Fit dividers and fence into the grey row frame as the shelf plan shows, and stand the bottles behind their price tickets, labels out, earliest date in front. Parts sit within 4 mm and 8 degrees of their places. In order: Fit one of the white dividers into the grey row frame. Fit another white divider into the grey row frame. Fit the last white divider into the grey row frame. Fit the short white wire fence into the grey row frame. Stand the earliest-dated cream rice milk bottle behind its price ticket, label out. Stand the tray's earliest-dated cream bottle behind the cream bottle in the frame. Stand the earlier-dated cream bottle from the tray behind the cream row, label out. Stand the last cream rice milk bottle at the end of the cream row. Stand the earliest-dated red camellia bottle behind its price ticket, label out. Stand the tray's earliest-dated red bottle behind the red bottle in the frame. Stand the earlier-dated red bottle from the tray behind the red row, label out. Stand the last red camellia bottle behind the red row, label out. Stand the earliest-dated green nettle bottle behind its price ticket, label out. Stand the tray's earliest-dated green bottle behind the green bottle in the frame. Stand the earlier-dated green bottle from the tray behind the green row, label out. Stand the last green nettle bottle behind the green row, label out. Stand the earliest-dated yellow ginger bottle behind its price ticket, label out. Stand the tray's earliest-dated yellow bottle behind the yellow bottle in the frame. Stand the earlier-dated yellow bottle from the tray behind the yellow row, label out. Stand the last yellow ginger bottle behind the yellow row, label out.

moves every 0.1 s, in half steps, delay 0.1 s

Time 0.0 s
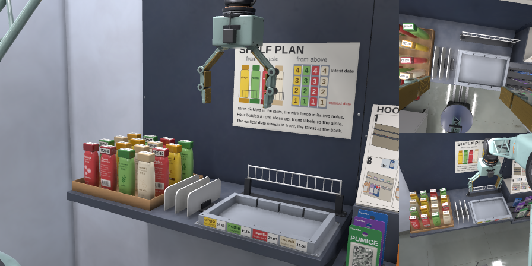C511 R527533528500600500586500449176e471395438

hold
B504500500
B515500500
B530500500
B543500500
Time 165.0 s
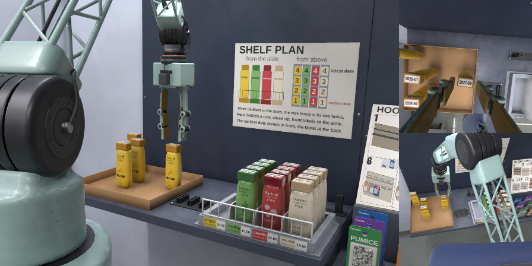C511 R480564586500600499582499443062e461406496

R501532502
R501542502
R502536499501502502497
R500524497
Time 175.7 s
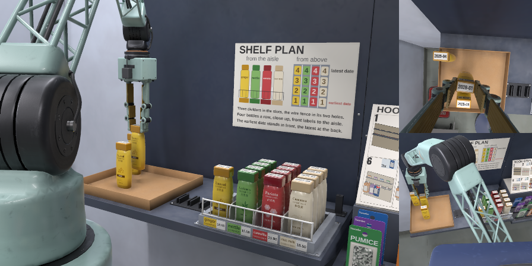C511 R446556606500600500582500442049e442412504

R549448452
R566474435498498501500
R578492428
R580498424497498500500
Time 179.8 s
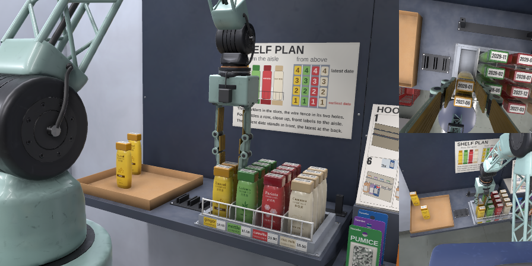C511 R525569527500600500586500448055e486390465

R438474544
R421488555500500500507
R413498561
R413500561
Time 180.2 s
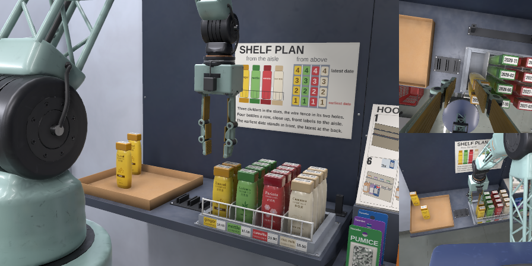C511 R510564537501600500585499448060e475390469

R413502564
R413502564
R413500561
R413500561
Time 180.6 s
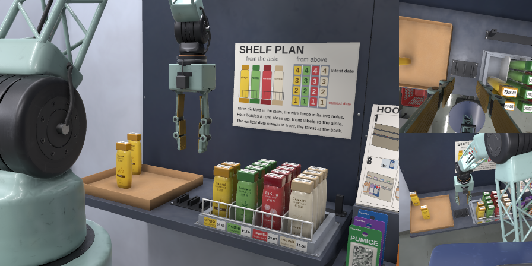C511 R489564552502600499586498448062e465392477

R414502563
R413502561
R413502561
R414500563503502503500
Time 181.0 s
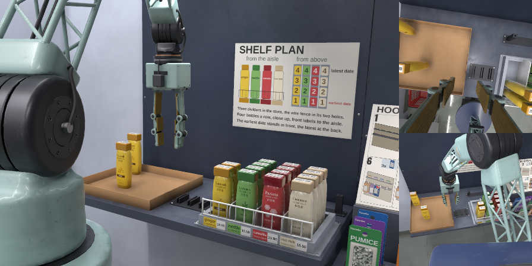C511 R470564565502600499586498448062e455396485

R414502563
R414502563
R413502561
R413502561
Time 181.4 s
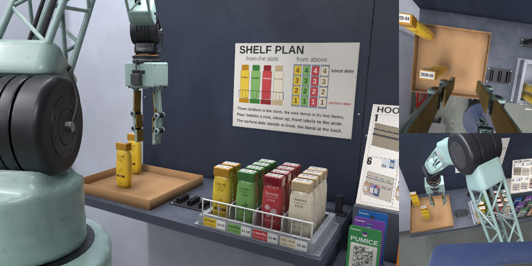C511 R454564577501600499585498447062e445401492

R421502558
R433500550
R452500537
R469500523
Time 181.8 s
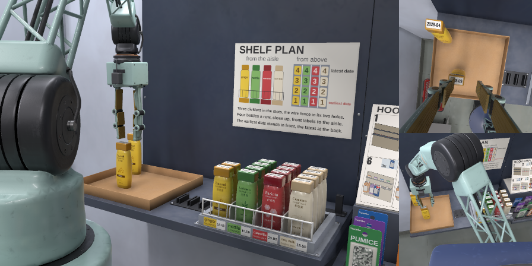C511 R438565589501600499585498447062e437406498

R488502507
R497502503
hold
hold
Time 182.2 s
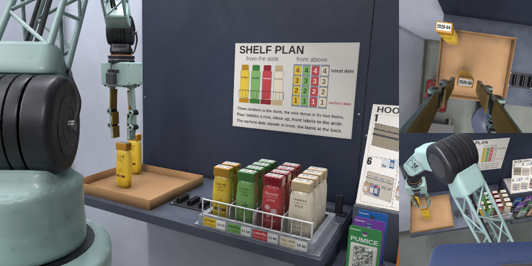C511 R435565591501600500585499447062e436406499

R501516502
R503530503
R501540502500502500500
R502536499500502500497
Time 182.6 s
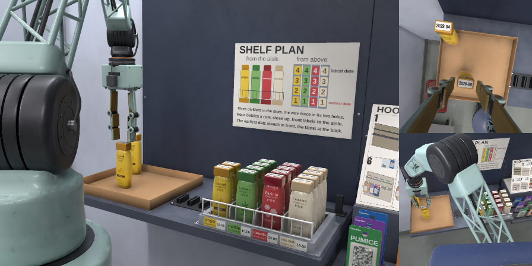C511 R435570591500600500585500447062e436409502

R500524500
R500512500
R499502498
R500500500500500500486
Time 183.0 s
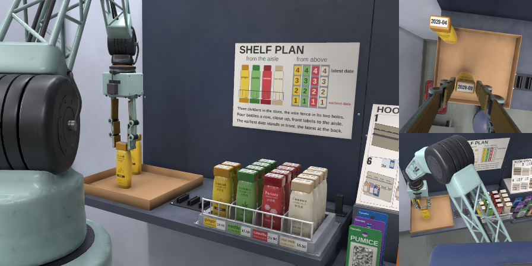C511 R435574591500600500585500447059e436410503

hold
hold
R500500500500500500492
hold
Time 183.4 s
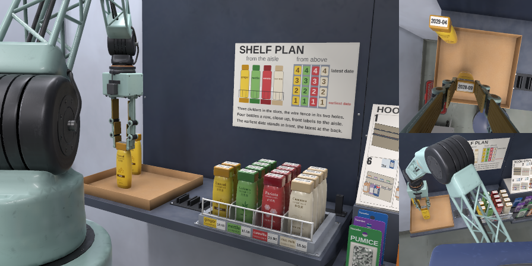C511 R435574591500600500585500447049e437411503

hold
R500486500500500500504
R500466500
R500436500
R503416497
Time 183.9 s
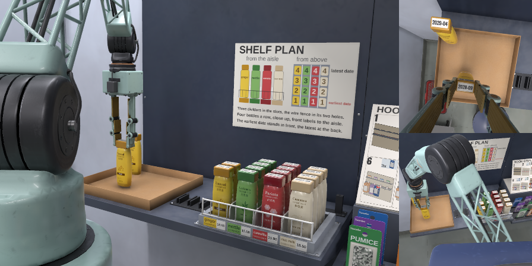C511 R435567591500600500585500447049e437407500

R518410490
R536422481
R561450468
R584476457
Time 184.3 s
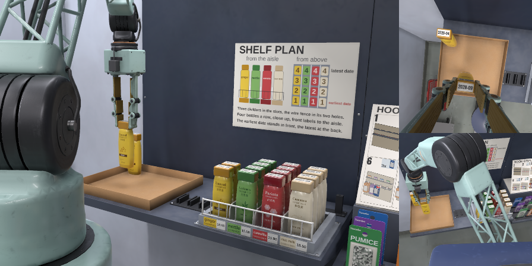C511 R443551587500600500585500447049e441398490

R593494452
R593498449
R593500449499498498500
R593500449
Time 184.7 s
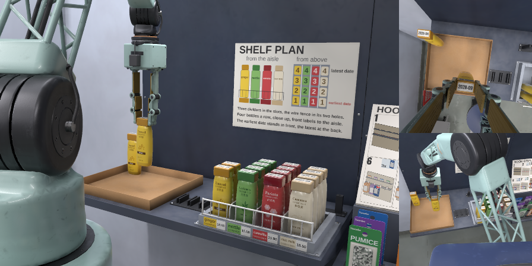C511 R461550577499600501585501447049e451394482

R595498448
R596500450
R594500451
R593500449497498497500
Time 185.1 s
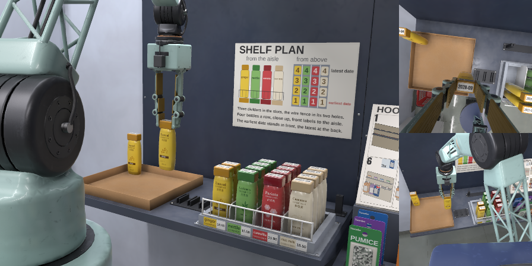C511 R481550566498600501585502448049e462390476

R593498449
R595498448
R595500448
R594500451
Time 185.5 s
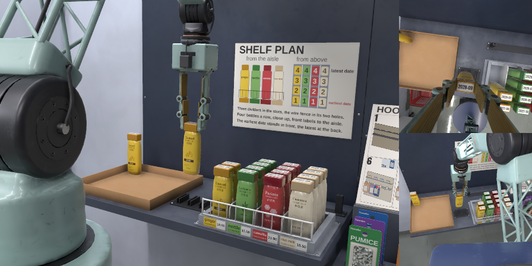C511 R502550555498600501586502448049e472389470

R594500451
R593500452
R587500454
R576498460
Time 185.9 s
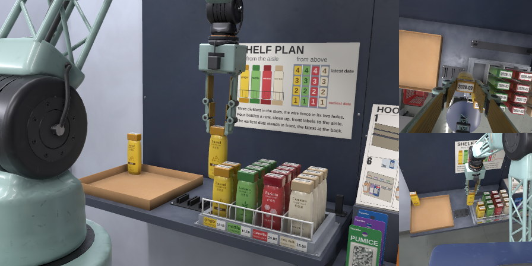C511 R522550544498600501586502448049e482388464

R554498471
R533498483
R515500493
hold
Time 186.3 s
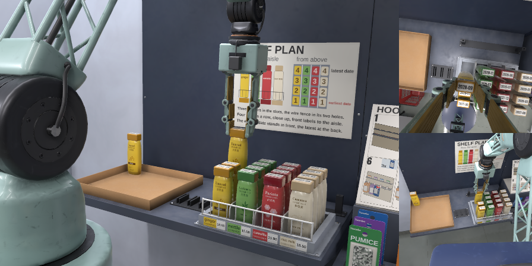C511 R532550538499600501586501448049e485389462

hold
hold
R500516497
R498540494
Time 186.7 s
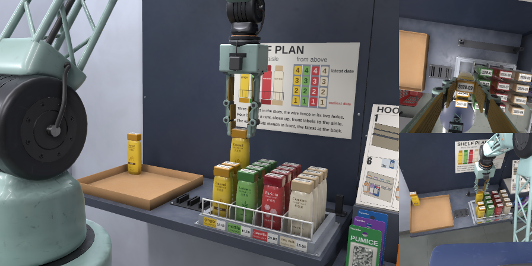C511 R533551538500600500586500448049e486389463

R495566491
R493578488
R495574491
R498558494
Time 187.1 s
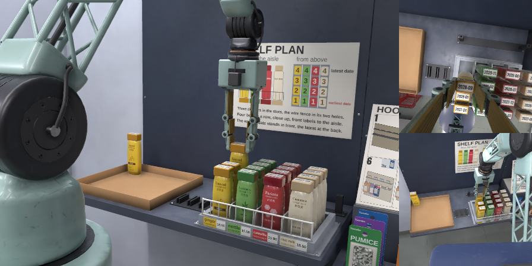C511 R531568536500600500586500448049e490395470

R499538498
R499524498500500500510
R499510498500500500506
hold
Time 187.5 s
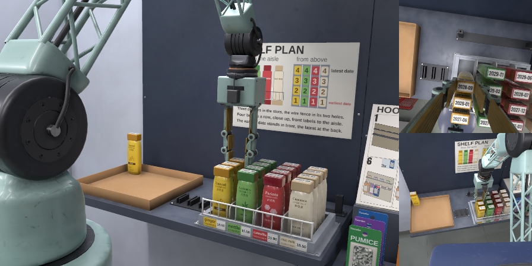C511 R531574536500600500586500448050e492397473

hold
hold
hold
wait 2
R500484500
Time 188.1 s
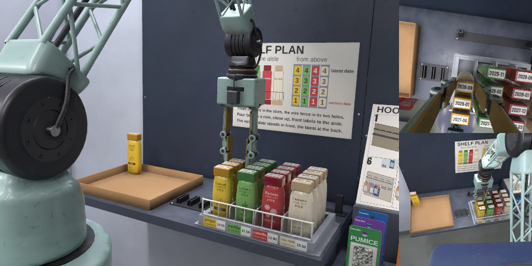C511 R531574536500600500586500448055e492397473

R498468504
R483458517
R465464536
R445476556
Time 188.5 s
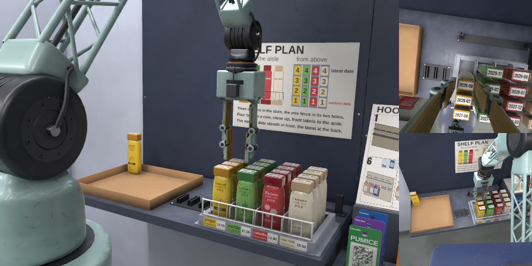C511 R529567538500600501586500448055e487394471

R432488572500500500507
R426498577
R426500579
R426502577
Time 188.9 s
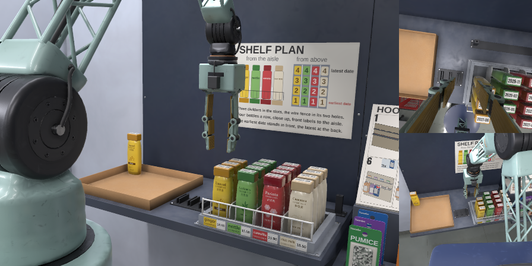C511 R512564556501600499585499448062e478397479

R426502577
R426500577
R426502577
R427504578
